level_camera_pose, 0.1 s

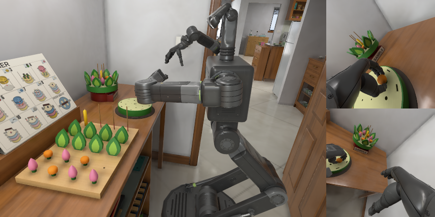R 88 264 1367, 0 100 0, -87 0 49, 96, tips 15 -12 123, 21 106 124, 4 106 125, -13 107 122, -28 104 102. L -115 465 1221, -18 97 13, 77 22 -60, 23, tips 15 -27 124, 24 -65 125, 7 -65 125, -10 -43 56, -22 -42 51. Base. Camera 536, 2 40 92, 100 -5 0
R522566592500600500413500549096t500500500i500500500m500500500r500500500l500500500 L471616555482597513577522440023t500500500i500500500m500500500r500500500l500500500 B500500500

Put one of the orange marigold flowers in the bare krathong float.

L471617555482598512577522440007t500487497i499506499m500506498l500500501
